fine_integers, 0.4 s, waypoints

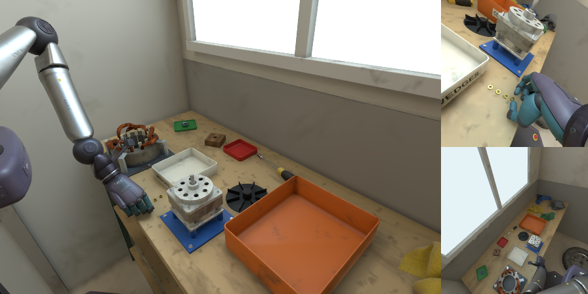R 363 -58 818, 20 4 -98, 20 -98 0, 7, tips 18 31 106, 18 63 108, 7 43 71, -10 40 62, -22 40 56. Base. Camera 221 -652 1360, 51 69 -51, 78 -62 -5
36348,-5764,81769,-30921,-3143,-3111,683,1754,3121,10621,1817,6266,10812,665,4342,7070,-978,4019,6184,-2180,4012,5582,0,0,0

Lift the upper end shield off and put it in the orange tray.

36307,-5739,83254,-30921,-3144,-3112,687,1757,3143,10619,1809,6295,10810,665,4342,7421,-976,3977,6586,-2182,4013,5849,-2,5,0
